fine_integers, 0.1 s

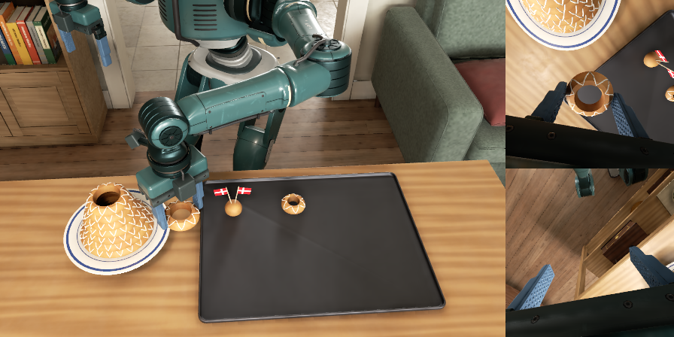R 317 -152 240, 0 0 -100, 0 100 0, 110. L 548 294 174, 0 0 -100, -94 34 0, 65. Base. Camera 904 663 802, -59 -36 -72, -52 86 0
31735,-15199,23951,0,-31414,8,11000,54810,29374,17362,-18032,25645,20,6515,0,0,0

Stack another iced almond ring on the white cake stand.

31745,-15201,23953,1,-31415,-3,11000,55938,24022,18725,-18037,25634,-35,5927,1,-3,0
